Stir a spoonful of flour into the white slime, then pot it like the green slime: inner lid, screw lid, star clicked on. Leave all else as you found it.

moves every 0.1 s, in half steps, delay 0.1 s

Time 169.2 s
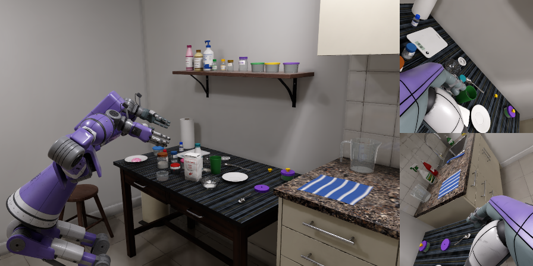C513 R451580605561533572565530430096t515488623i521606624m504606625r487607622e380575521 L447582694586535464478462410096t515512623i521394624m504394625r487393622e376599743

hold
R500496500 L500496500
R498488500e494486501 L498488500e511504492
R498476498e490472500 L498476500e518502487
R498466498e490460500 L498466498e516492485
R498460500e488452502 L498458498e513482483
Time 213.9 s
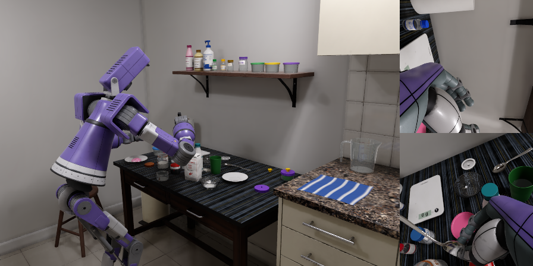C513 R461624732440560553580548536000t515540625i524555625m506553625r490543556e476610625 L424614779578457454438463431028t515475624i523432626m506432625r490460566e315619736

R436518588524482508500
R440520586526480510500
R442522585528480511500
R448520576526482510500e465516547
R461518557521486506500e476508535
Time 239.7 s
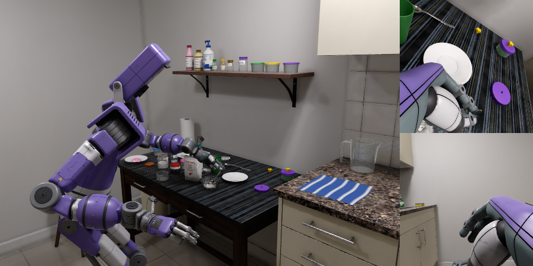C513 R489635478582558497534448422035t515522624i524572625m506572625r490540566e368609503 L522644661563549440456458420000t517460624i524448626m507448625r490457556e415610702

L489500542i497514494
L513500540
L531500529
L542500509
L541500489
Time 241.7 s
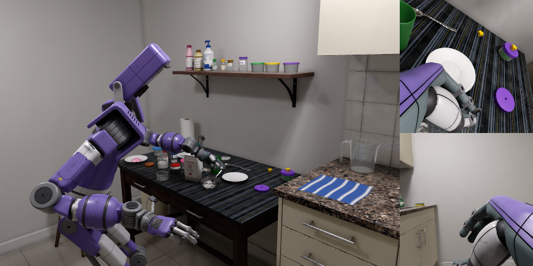C513 R489635478582558497534448422035t515522624i524572625m506572625r490540566e368609503 L525645668562549439456458421000t517460624i523448625m508449625r490457556e414607703

L520498499
L504500497
L485500505
L482502491
L489506469e499508494
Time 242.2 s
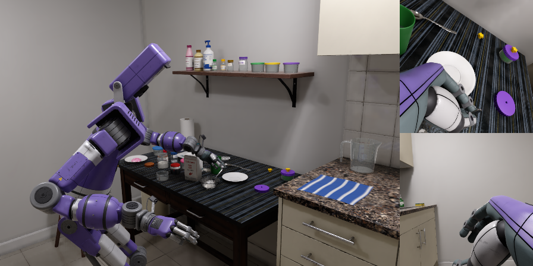C513 R489635478582558497534448422035t515522624i524572625m506572625r490540566e368609503 L525644669562549439456458421000t517460624i523448625m508449625r490457556e415606704

L493502459t501480492m498509495
L493496461
L484496480
L477498506
L479500522
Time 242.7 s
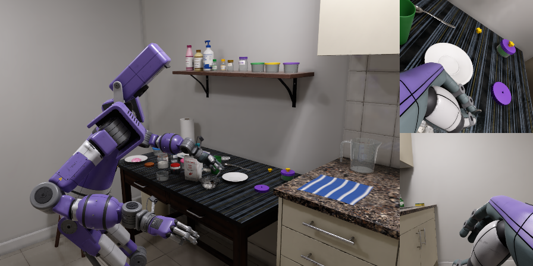C513 R489635478582558497534448422035t515522624i524572625m506572625r490540566e368609503 L522644661562549439456458421000t516460624i523448625m507448625r490457556e414609702

L492500526
L515504516
L533506502
L542500495
L540494497
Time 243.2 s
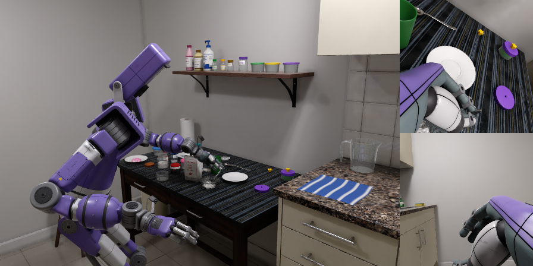C513 R489635478582558497534448422035t515522624i524572625m506572625r490540566e368609503 L525645665562549439456458421000t516460624i523448625m507448625r490457556e414608703

L520496511
L498498525t500481492i498512495
L478498528
L465498518e470472524
L462498501t501480492i496509497
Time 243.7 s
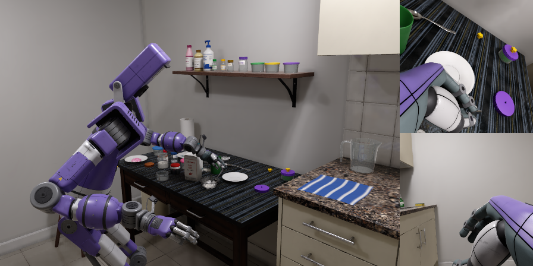C513 R489635478582558497534448422035t515522624i524572625m506572625r490540566e368609503 L526644669562549439456458421000t516460624i525449625m507448625r490457556e415607703

L465500484
L477502484
hold
Li498510495m498511494
hold
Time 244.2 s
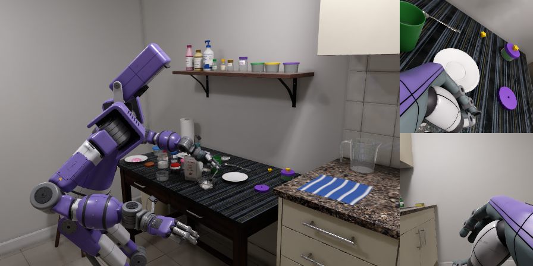C513 R489635478582558497534448422035t515522624i524572625m506572625r490540566e368609503 L520644667563549439456458421000t515460624i523449626m507447626r490457556e410604706

hold
L502500479i497508497m500510495
L508500462
L524500463
L537500477t503481492i497509496m498511493
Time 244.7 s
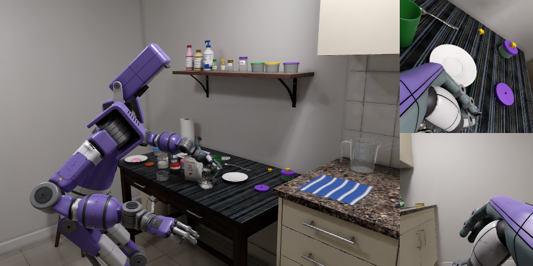C513 R489635478582558497534448422035t515522624i524572625m506572625r490540566e368609503 L521644662562549439456458421000t515460624i524449625m507447626r490457556e411607704

L541500501
L536500522
L521498537m500508497
L501498540e493474519
L479502530
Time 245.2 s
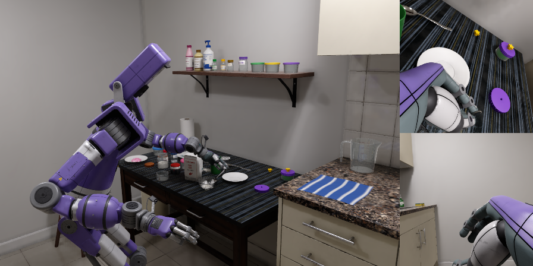C513 R489635478582558497534448422035t515522624i524572625m506572625r490540566e368609503 L529644666562549439456458421000t515460624i525448626m505448625r490457556e418609701

L466504512
L462504494
L471500483
L485500474t504481492i496511495m501509494
L501502469
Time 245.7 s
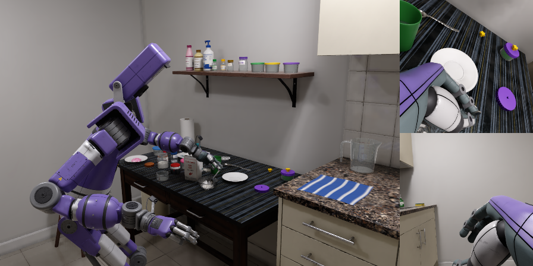C513 R489635478582558497534448422035t515522624i524572625m506572625r490540566e368609503 L521645666562549439456458421000t514460624i525449625m505447626r490457556e412606705

L516502473
L528500485m499511494
L531500501
L525500516
L513498526
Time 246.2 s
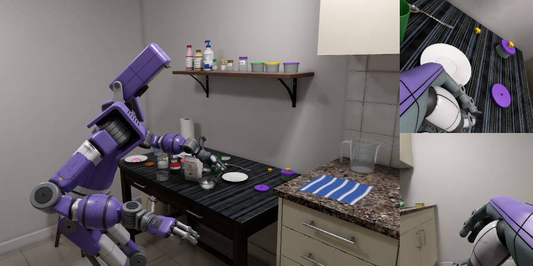C513 R489635478582558497534448422035t515522624i524572625m506572625r490540566e368609503 L527645662562549439456458421000t515460624i524449625m508447625r490457556e416610701

L503498528
L506498509
L508500488e512502498
L492502487
L467504500
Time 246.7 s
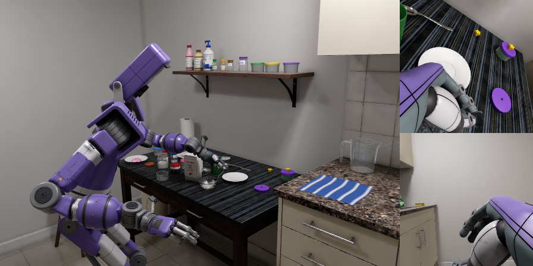C513 R489635478582558497534448422035t515522624i524572625m506572625r490540566e368609503 L528645665562549439456458421000t515460624i524449625m508448625r490457556e418609702

L456502506
L460496503
L480496489
L500498476
L516500475t504480492m497512494
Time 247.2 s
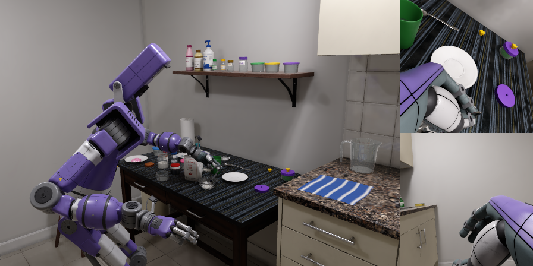C513 R489635478582558497534448422035t515522624i524572625m506572625r490540566e368609503 L520644664563549439456458421000t515460624i524449625m508447625r490457556e411606704

L524500484
L518504509
L512506532t505480492m499509495
L507500541
L506494537
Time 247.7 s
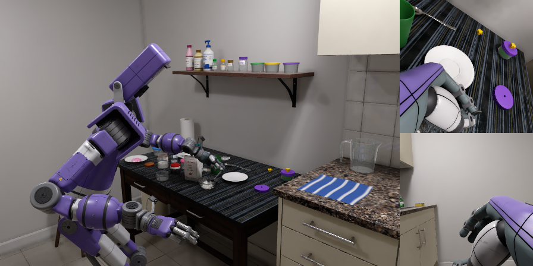C513 R489635478582558497534448422035t515522624i524572625m506572625r490540566e368609503 L525645665562549439456458421000t515460624i524449625m506448625r490457556e414609702

L515496518
L520498499
L504500497e506496501
L485500505
L482504491
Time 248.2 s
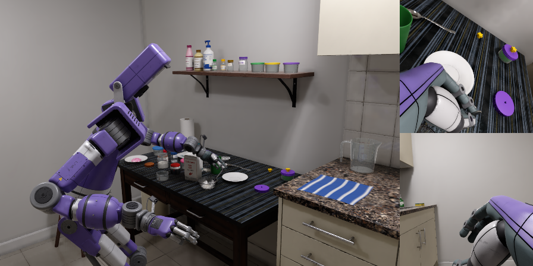C513 R489635478582558497534448422035t515522624i524572625m506572625r490540566e368609503 L527644669562549439456458421000t515460624i524449625m506448625r490457556e416607704

L489506469
L492502457
L493494461
L485496482
L477500506
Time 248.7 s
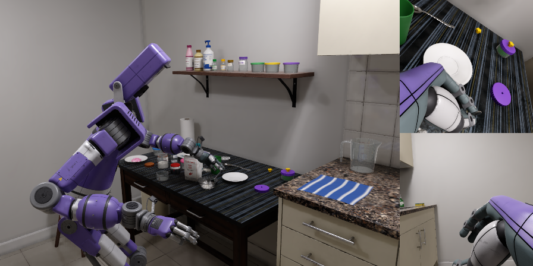C513 R489635478582558497534448422035t515522624i524572625m506572625r490540566e368609503 L524644661562549439456458421000t515460624i524449625m506448625r490457556e415609702

L479500522
L493500528
L515504516
L533506502
L542500495e536510488
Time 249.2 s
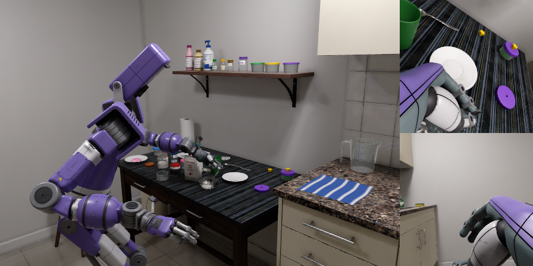C513 R489635478582558497534448422035t515522624i524572625m506572625r490540566e368609503 L523645665562549439456458421000t516460624i524449625m506448625r490457556e412607704

L540496497
L520496511
L501498520
L500498500
L503498471
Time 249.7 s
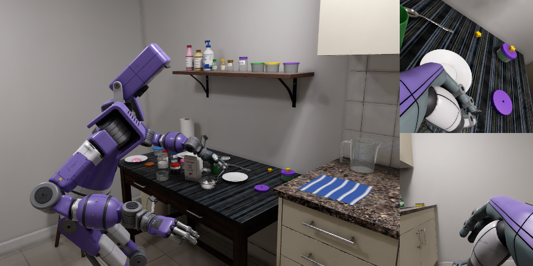C513 R489635478582558497534448422035t515522624i524572625m506572625r490540566e368609503 L528644667562549439456458421000t516460624i524449625m506449624r490457556e417608702

L490498463
L471498471
L460500491t503479491m499507496
L459500511
L473500529
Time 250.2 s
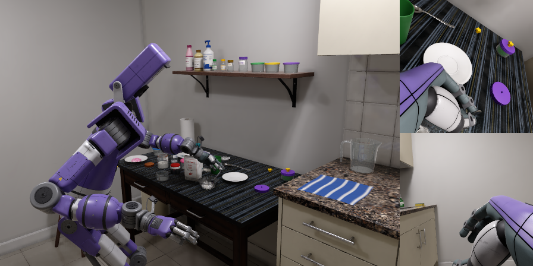C513 R489635478582558497534448422035t515522624i524572625m506572625r490540566e368609503 L522644661562549440456458420000t515460624i524449625m506448625r490457556e415610701

L489500541e484466525
L513500540
L531500529
L540500509
L541500489
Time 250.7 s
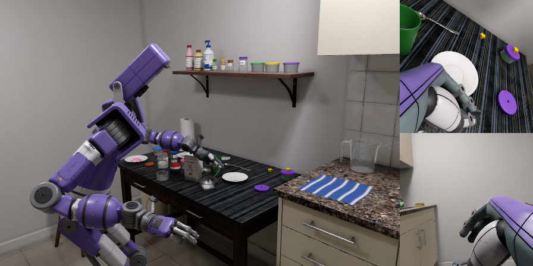C513 R489635478582558497534448422035t515522624i524572625m506572625r490540566e368609503 L524644670562549439456458421000t515460624i524449625m505448625r490457556e412604706

L522502472
L502504463
L484504468
L476502478
L472500493
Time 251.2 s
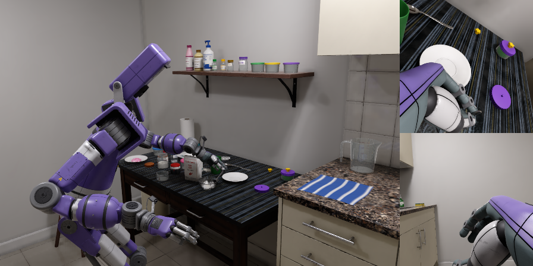C513 R489635478582558497534448422035t515522624i524572625m506572625r490540566e368609503 L526645662562549439456458421000t515460624i524449625m505448625r490457556e417610701

L471500507
L479500522e481474520
L491500530
L507502529
L522502521
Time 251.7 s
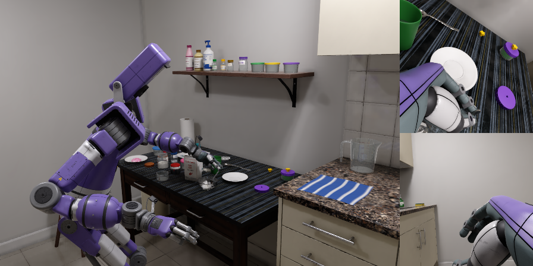C513 R489635478582558497534448422035t515522624i524572625m506572625r490540566e368609503 L521645667562549439456458421000t516460624i524448625m505448625r490457556e412606705

L530500507i497512495m500507497
L531498493
L525498481
L514498477
L492500487
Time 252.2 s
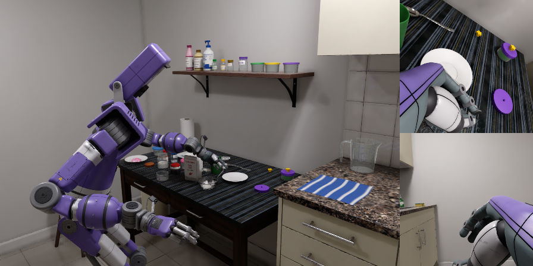C513 R489635478582558497534448422035t515522624i524572625m506572625r490540566e368609503 L528645666562549439456458421000t516460624i525449625m506448625r490457556e417608702

L471504499
L476504502
hold
hold
hold
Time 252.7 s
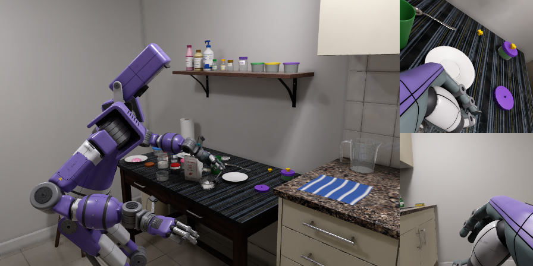C513 R489635478582558497534448422035t515522624i524572625m506572625r490540566e368609503 L525645665562549439456458421000t516460624i525449625m506447625r490457556e414608703

L496500501
L482498503
L470494501
L480494489e489490508
L498500478t503480492m500510495
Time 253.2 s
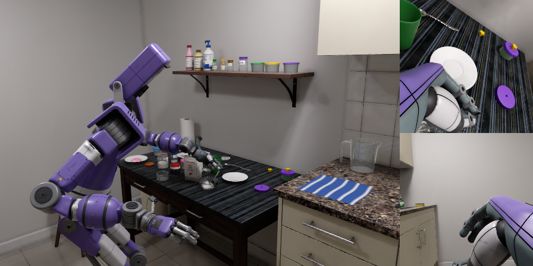C513 R489635478582558497534448422035t515522624i524572625m506572625r490540566e368609503 L520644665563549439456458421000t515460624i525450625m506447626r490457556e411607704

L516502477
L524500484
L517502507
L509506531
L508502543
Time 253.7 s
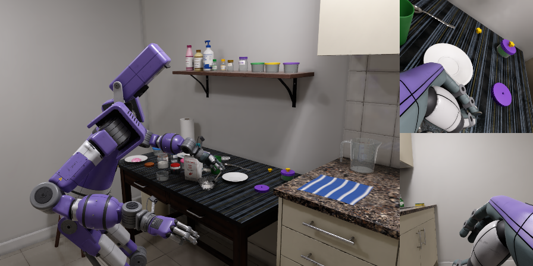C513 R489635478582558497534448422035t515522624i524572625m506572625r490540566e368609503 L524645663562549439456458421000t515460624i525450625m507447625r490457556e415609702

L509494539
L517494517
L520498499
L504500497
L485500505
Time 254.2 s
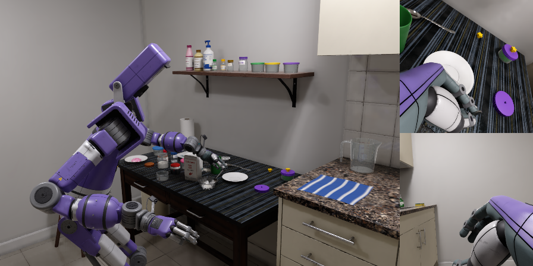C513 R489635478582558497534448422035t515522624i524572625m506572625r490540566e368609503 L528644668562549439456458421000t516460624i525449625m507448625r490457556e416607703

L482504491
L489506469
L493500459e504514489
L491496461
L485496482
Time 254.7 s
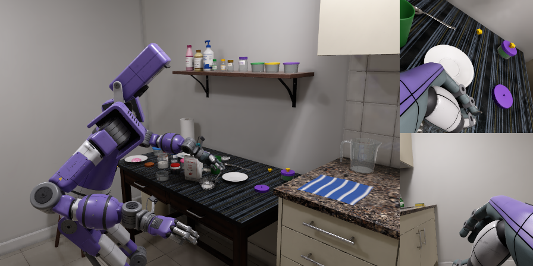C513 R489635478582558497534448422035t515522624i524572625m506572625r490540566e368609503 L524645662562549439456458421000t516460624i525450625m507448625r490457556e414608702

L479500506
L479500522
L490500526t504479491m498510494
L513504516
L533508502
